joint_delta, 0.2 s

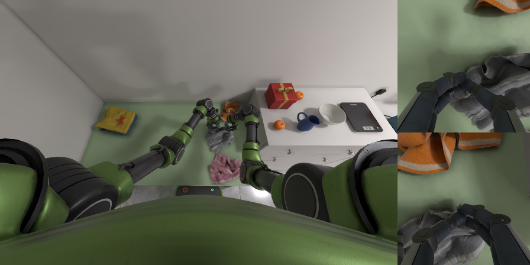R joints 10 10 82 40 -88 96, 542 -228 831, -1 1 -100, -27 -96 -1, 0, tips 0 -7 146, 12 5 147, -12 6 147. L joints -27 29 54 40 -83 88, 545 -98 832, 0 0 -100, -41 -91 0, 0, tips 0 7 145, 12 -4 147, -12 -5 147. Torso joints 699. Base. Head 0 64. Camera 96 -1 1683, 43 0 -90, 0 -100 0

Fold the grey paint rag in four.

R501495535497477512500t500517491i500486493m500486494 L505481560497472531500t500484492i500512495m500512494 B500500500
